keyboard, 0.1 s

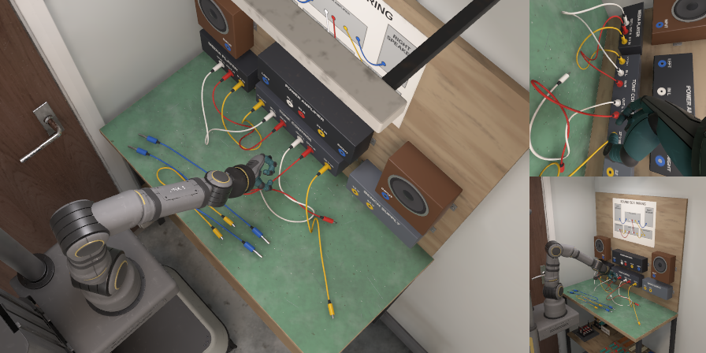R 22 1426 591, 62 78 -10, 19 -2 98, 8, tips 14 25 90, 16 54 92, 5 37 58. Base. Camera 1593, 0 92 39, 100 0 0

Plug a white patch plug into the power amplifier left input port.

> a4 f5 w6 i3 e2 j2 z4 middle 0 0 1
